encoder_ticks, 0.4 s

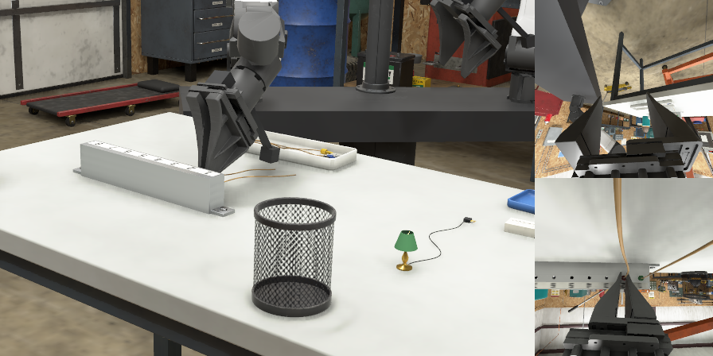R joints -5 57 55 18 120 28, 695 -419 29, 62 -55 -56, 70 71 7, 8. L joints 37 -8 118 43 61 -31, 269 68 109, 4 -62 -78, 97 21 -13, 75. Camera 1857 -494 389, -95 13 -30, 13 99 3
1995,2694,2676,2256,3412,2365,8,2465,1954,3390,2539,2746,1690,75

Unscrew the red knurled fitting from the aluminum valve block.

1993,2677,2718,2219,3385,2389,23,2465,1954,3390,2539,2746,1690,75
